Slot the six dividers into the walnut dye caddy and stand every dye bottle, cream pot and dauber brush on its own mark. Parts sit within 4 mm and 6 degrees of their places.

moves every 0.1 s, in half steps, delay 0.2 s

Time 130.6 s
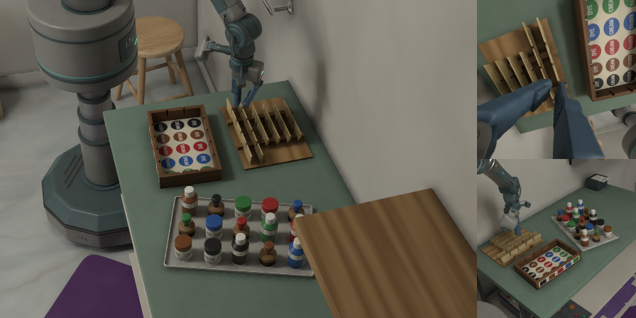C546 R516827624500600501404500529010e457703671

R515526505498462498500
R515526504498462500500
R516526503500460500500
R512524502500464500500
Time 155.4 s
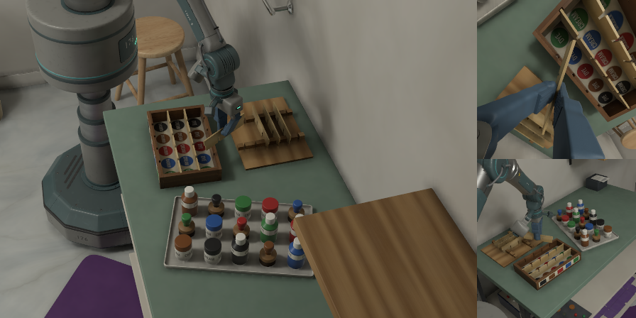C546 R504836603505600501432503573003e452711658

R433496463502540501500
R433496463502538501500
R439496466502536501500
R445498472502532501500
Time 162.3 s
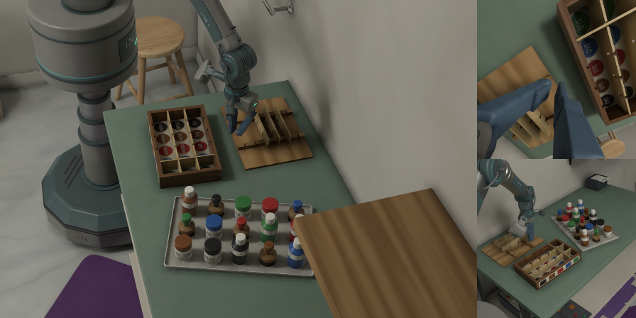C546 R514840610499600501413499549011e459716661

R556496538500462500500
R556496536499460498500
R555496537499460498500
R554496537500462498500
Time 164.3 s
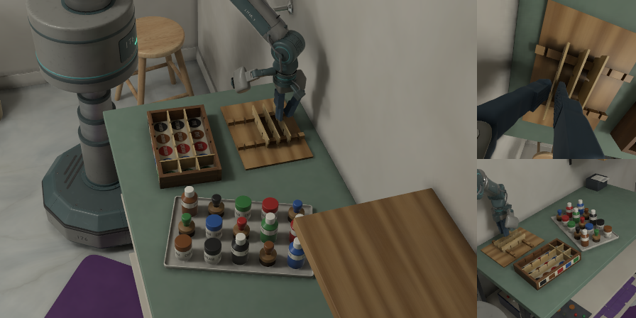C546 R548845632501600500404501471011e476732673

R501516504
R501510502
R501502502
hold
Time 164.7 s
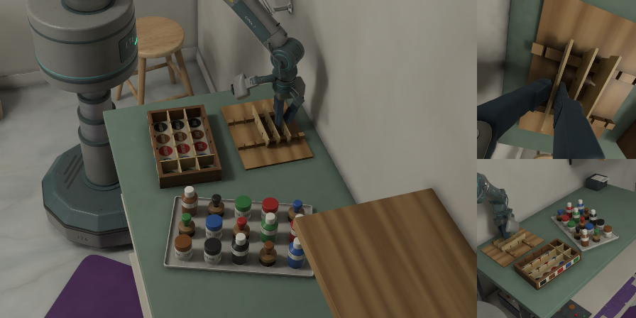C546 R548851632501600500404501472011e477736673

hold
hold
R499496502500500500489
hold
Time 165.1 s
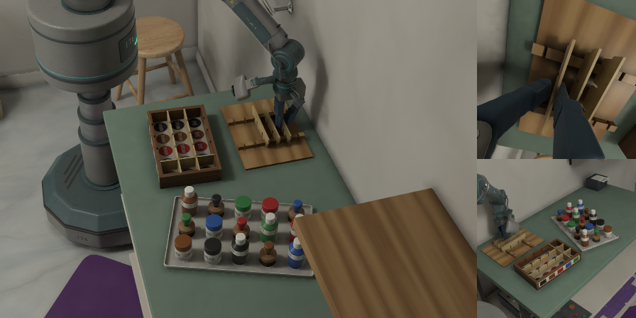C546 R548852632501600500404501472011e477737673

hold
hold
hold
hold
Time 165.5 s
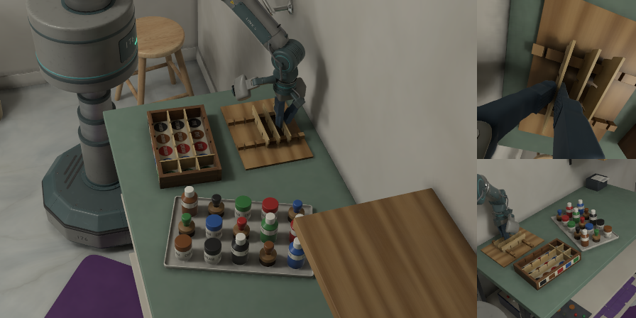C546 R549852632501600500404501472003e478737673

R497478503
R497458503
R498436501
R494430500500504500500
R483440495500510500500
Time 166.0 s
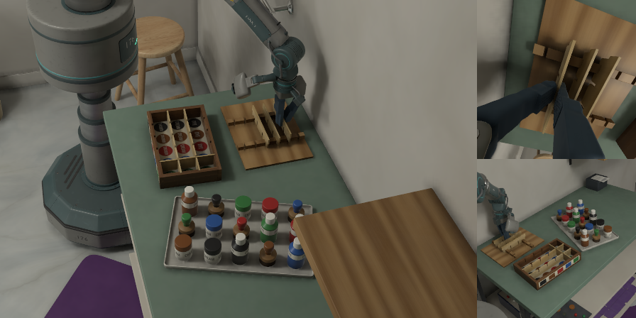C546 R549848632501600500404501472003e477734673

R471458492500518500500
R456478486500526500500
R449488482500532500500
R441496479500536500500
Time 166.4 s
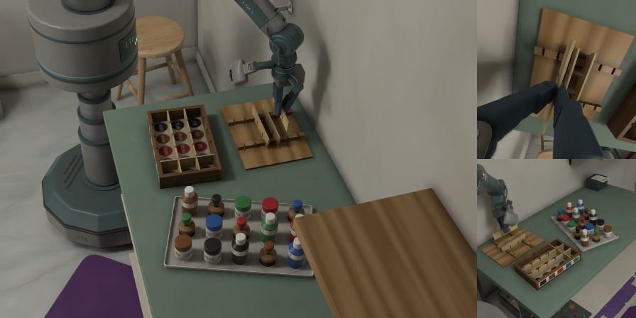C546 R546837631501600500403501478003e474725674

R436498476502538500500
R435496476502540500500
R436496475500540500500
R436496477500540500500
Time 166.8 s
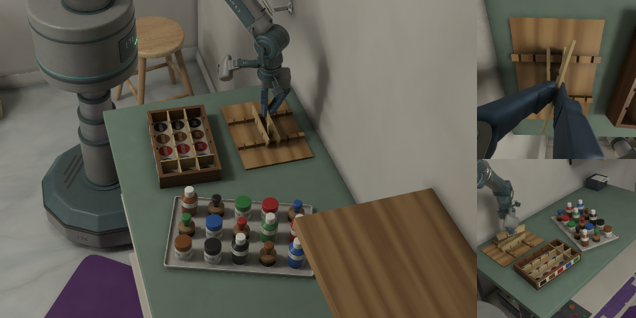C546 R535836626502600500400502502003e468718671

R436496478500540500500
R436496478502540500500
R436496475502538499500
R437496475502538499500
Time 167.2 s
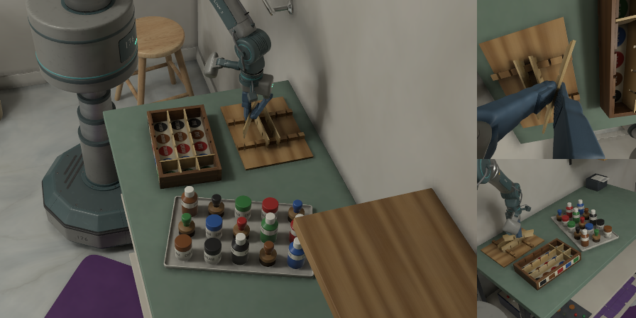C546 R522836621502600500405502530003e462712667

R439496477502540499500
R438496477502540499500
R436496477500540500500
R435496476500540500500
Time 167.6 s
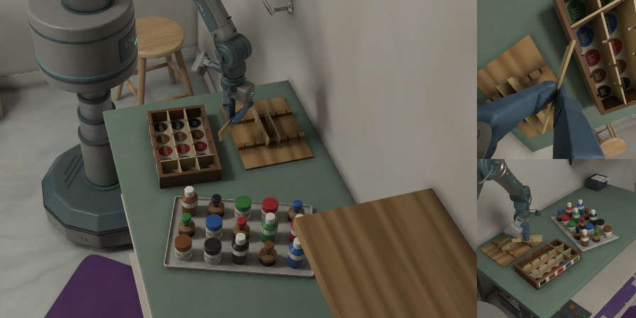C546 R510836615503600501416502555003e456708664

R438496477502540499500
R438498477501538499500
R438496477501538498500
R437494477502540501500
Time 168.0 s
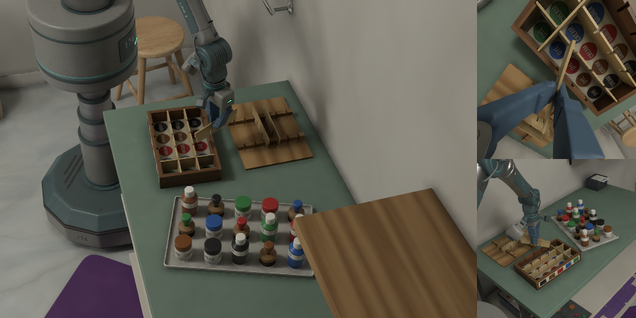C546 R497836610504600501435502576003e449705660

R437496475502540501500
R441498478502536501500
R448500480500532500500
R458506486500526500500
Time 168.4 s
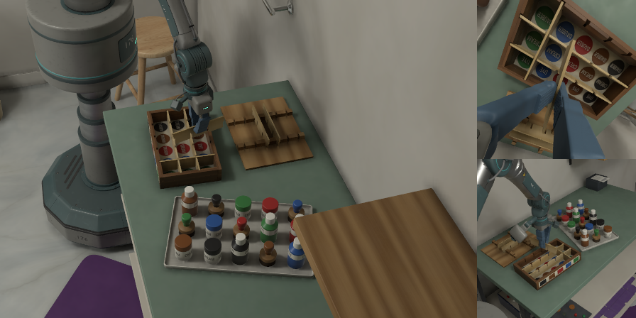C546 R485836605505600501458501591003e442702657

R470514490500520500500
R483510495
hold
R498498502500500500500
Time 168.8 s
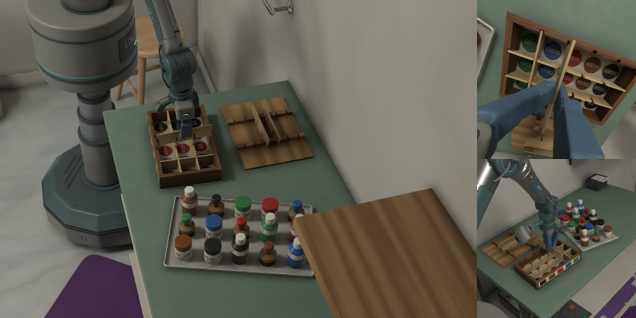C546 R477838601505600501476500597003e438702654

R499498504
hold
R500500502
R502506502504500501500
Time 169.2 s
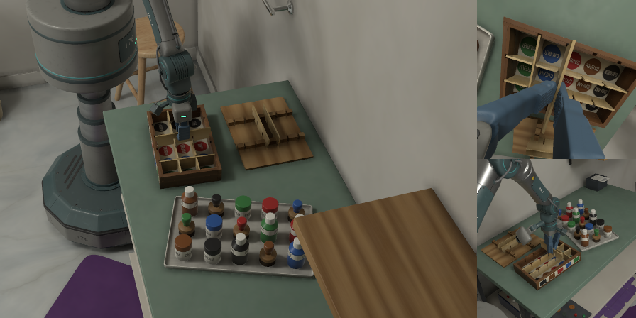C546 R476838601505600501478500598003e438703653

R502512502
R502516502
R500516502500502498500
R499518504
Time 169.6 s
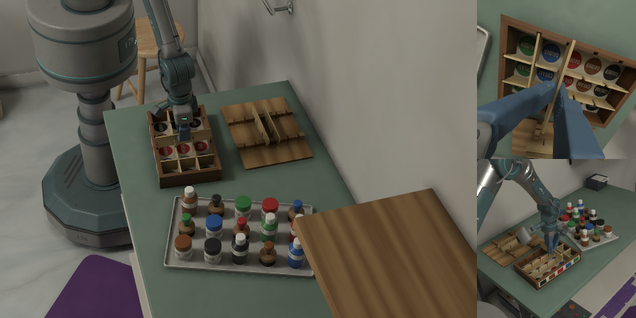C546 R476840601504600503478498598003e438705652

R498520502
R500518502
R498512502
R493508503
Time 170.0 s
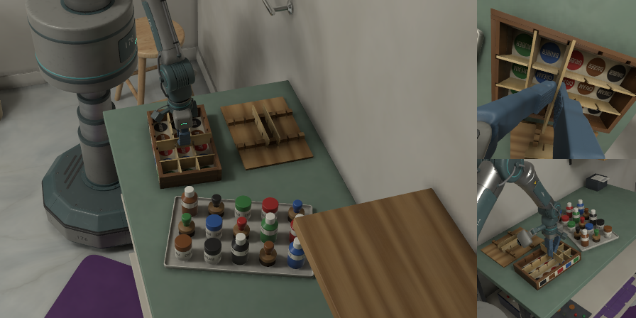C546 R476844601505600503479498598003e439707651

R491508502500500502500
R496510501499500504500
R498514502499500506500
R500516502497500507500
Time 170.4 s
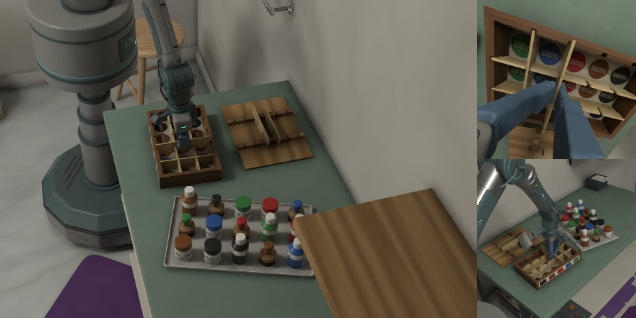C546 R476847601505600503479498598003e439709650

R499516504
R499514504
R500508502500500500500
hold
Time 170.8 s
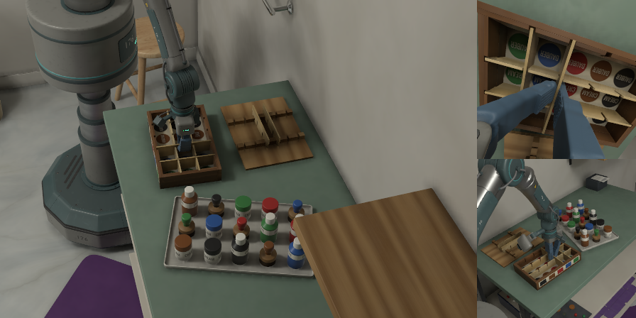C546 R476850601500600502479498598003e442712649

hold
R500498502500500500510
R500498502500500500505
hold
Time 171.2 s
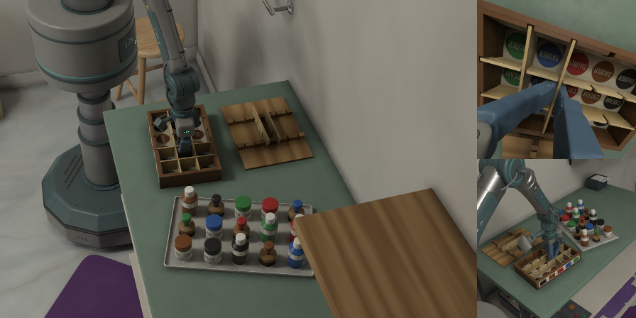C546 R476852601500600502479498598003e442713649

R498496502
hold
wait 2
R499492504
R499484506
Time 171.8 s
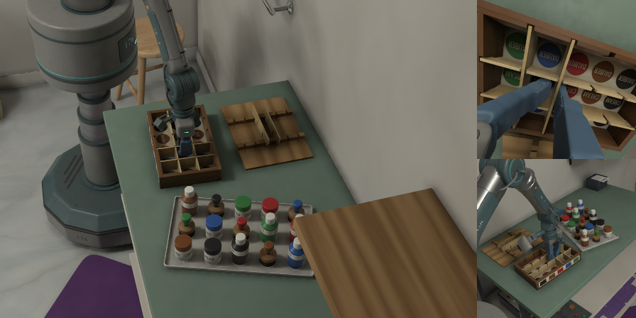C546 R476852601500600502479498598011e442713649

R499464506
R499448504500498500500
R503444505500494500500
R511452508500490500500
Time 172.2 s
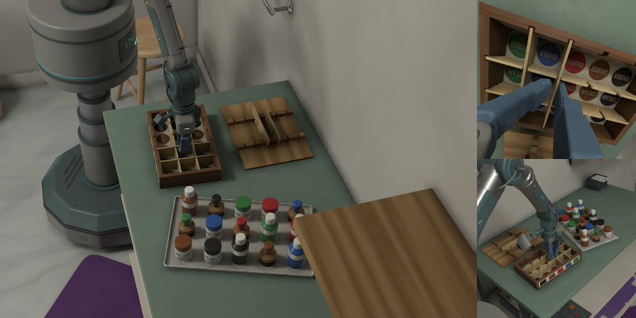C546 R476847601500600502479498598011e442711650

R522470513500484500500
R533484516500476500500
R542494522500468500500
R547496523500464500500
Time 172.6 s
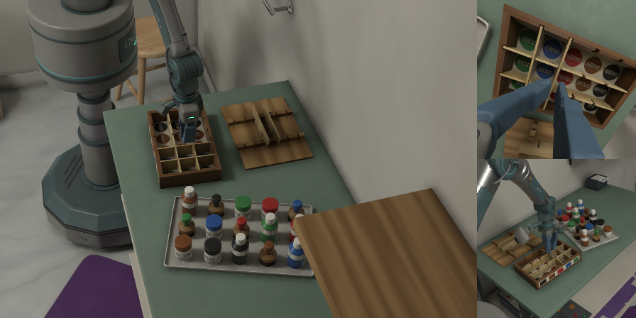C546 R479840602500600502471498596011e441705654

R550498526500462500500
R550498525501462498500
R552498526501462498500
R550496525499462497500
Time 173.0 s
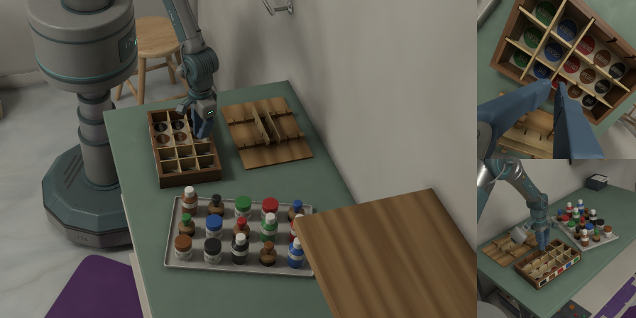C546 R489840607499600502448498585011e446706657

R551496525498460499500
R550496524498460499500
R551496525499462499500
R551498527500462500500
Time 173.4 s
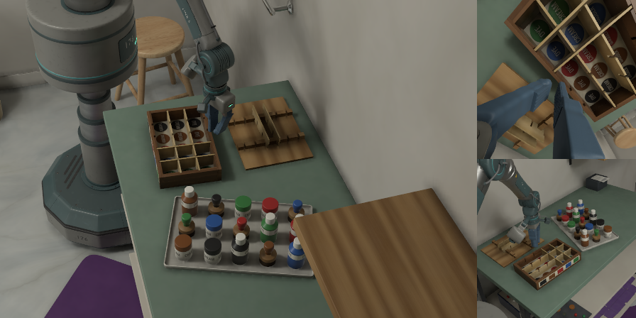C546 R499839611500600501427499568011e451708660

R552496525499462498500
R553496525499462498500
R551496524499462498500
R550498525500462500500
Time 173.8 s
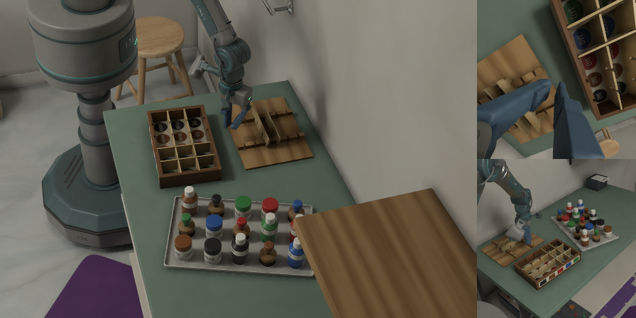C546 R510839616500600501411499546011e457711663

R551498525500462500500
R552496525499462498500
R550496524500462498500
R551496525500462498500
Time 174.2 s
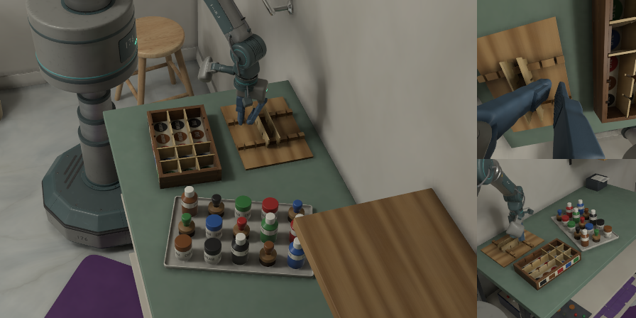C546 R521839621499600501402499521011e462714666

R551496524500462500500
R551498526500462500500
R546498523498464498500
R540500522498468498500
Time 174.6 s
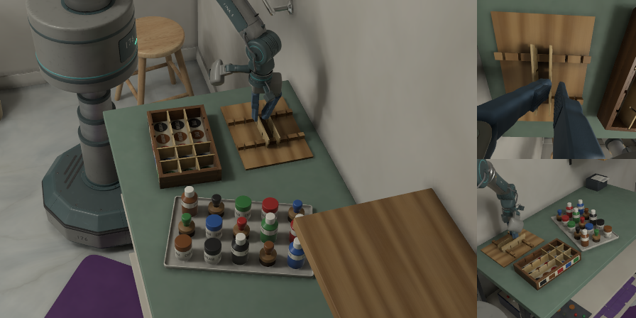C546 R531839625499600501400499494011e467718669

R530506515500476500500
R522514511500484500500
R511514507
hold
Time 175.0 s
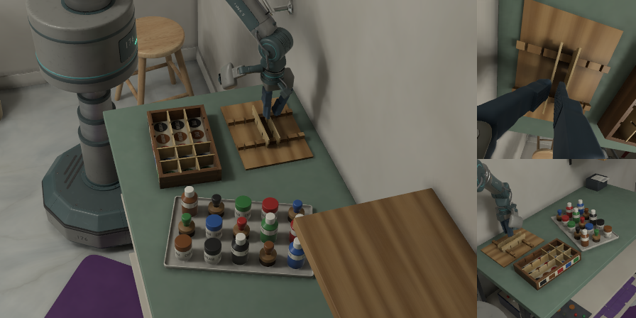C546 R539840629499600500404499474011e471723672

hold
hold
hold
R499506502501500498500
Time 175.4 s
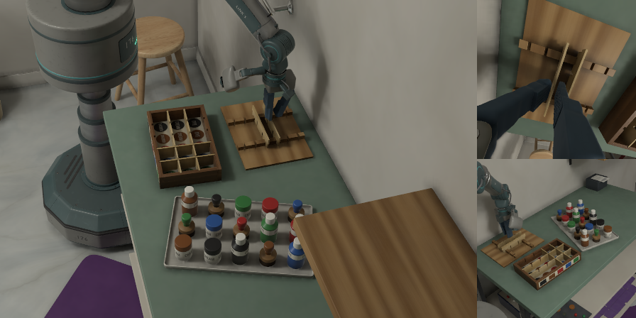C546 R540842629500600500404500472011e472725672

R499516502
R498528501
R497532503
R499530504
R501524504
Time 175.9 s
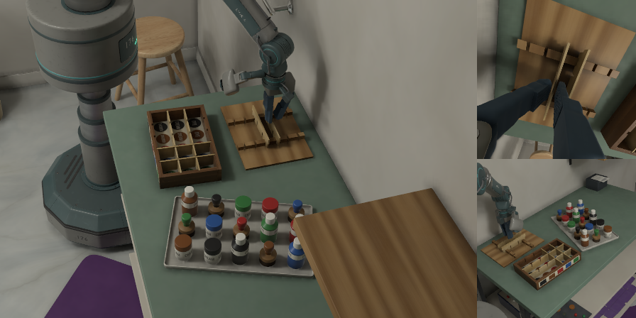C546 R540845629501600500404501472011e473727671

R501516502
R501510502
hold
hold
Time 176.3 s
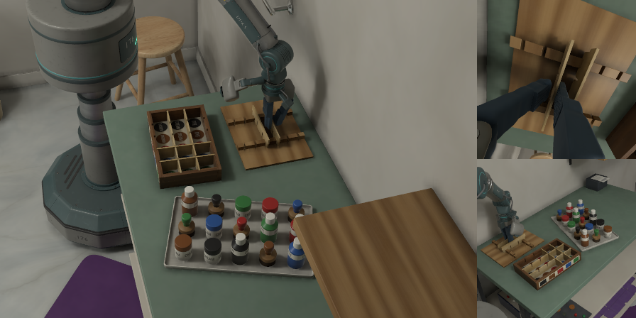C546 R540851629500600501404501472011e474731671

hold
R499496504498498499489
hold
R499498502501500498500
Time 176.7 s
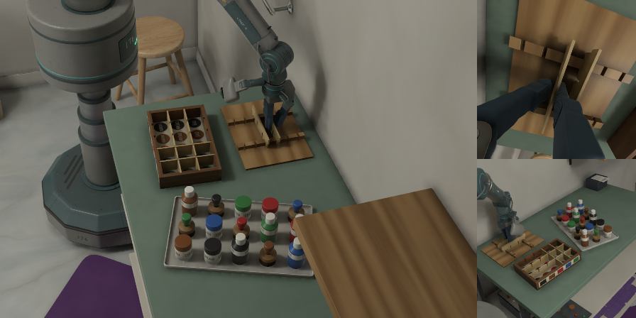C546 R540852629501600500404501472011e474731671

R498498501
R498498501500500500500
hold
hold
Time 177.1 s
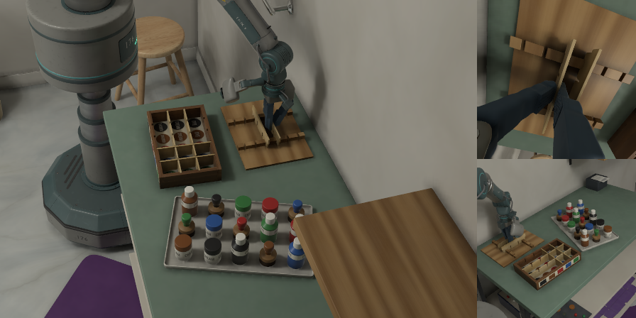C546 R540852629501600500404501472003e474731671

hold
R498478501
R498458501
R498434501
